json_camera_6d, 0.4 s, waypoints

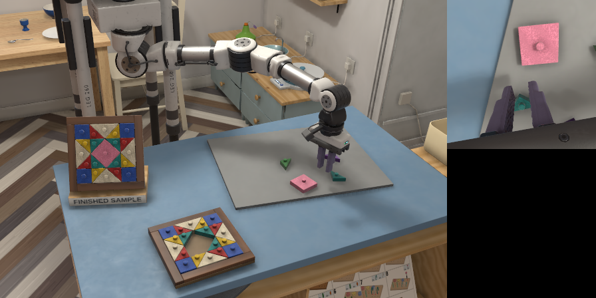R 300 49 1501, -2 84 55, -70 -40 59, 20. Base. Camera 936, 1 -84 -54
{"arm": {"position": [0.300, 0.049, 1.501], "rotation": [-0.711, 0.374, -0.595, -0.703, -0.400, 0.589], "gripper": 0.020}, "base": [0.000, 0.000, 0.000]}

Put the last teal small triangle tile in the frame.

{"arm": {"position": [0.350, 0.048, 1.538], "rotation": [-0.730, 0.371, -0.574, -0.683, -0.408, 0.605], "gripper": 0.020}, "base": [0.000, 0.000, 0.000]}
